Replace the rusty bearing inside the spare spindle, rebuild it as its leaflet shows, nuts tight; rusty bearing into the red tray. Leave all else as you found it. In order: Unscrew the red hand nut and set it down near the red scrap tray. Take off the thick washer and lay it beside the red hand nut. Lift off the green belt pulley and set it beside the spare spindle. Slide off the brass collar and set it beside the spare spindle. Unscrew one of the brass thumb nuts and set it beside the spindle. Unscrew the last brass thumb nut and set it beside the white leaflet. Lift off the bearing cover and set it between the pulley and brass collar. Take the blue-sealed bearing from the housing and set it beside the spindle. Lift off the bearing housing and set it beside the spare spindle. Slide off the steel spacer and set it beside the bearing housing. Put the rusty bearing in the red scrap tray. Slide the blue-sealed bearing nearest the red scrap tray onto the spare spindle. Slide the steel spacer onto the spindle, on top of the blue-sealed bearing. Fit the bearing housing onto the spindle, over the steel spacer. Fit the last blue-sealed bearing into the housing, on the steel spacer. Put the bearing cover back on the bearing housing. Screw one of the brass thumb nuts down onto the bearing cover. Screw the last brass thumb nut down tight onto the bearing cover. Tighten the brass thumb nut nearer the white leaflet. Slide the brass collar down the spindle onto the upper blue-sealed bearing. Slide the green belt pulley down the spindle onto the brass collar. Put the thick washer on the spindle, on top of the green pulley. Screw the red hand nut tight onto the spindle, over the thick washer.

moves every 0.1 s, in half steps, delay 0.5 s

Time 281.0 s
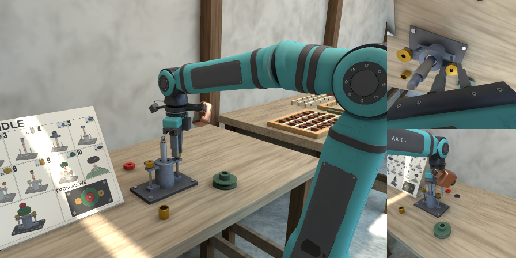C518 R486599483500600500530500595026

hold
hold
R502500499500474500500
R502500499500430500500
R502500499500386500500
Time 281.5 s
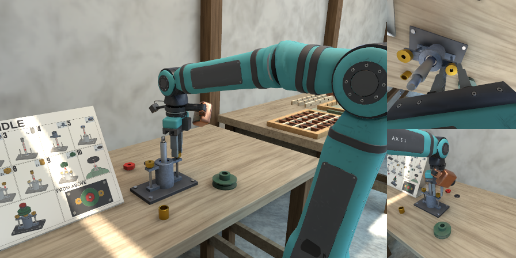C518 R486599483500600500531500595033

R502502500500358502500
R502502500500348502500
R500502498500344502500
R501500498500342500500
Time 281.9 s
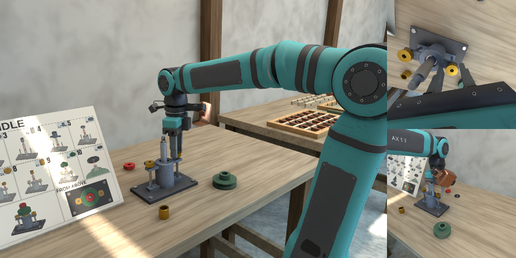C518 R486599483501600500526500597037

R501500498500340500500
R501500499500340500500
R502500499501340502500
R502500499501342502500
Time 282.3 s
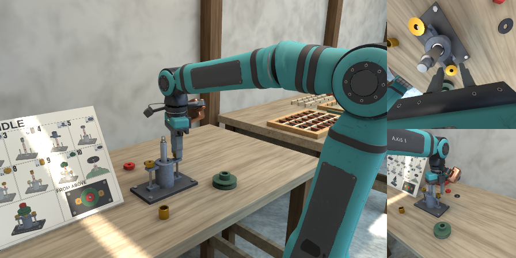C518 R486599483500600500457500590037

R502500500500342502500
R500500500500342500500
R500500498500340500500
R501500498500340500500
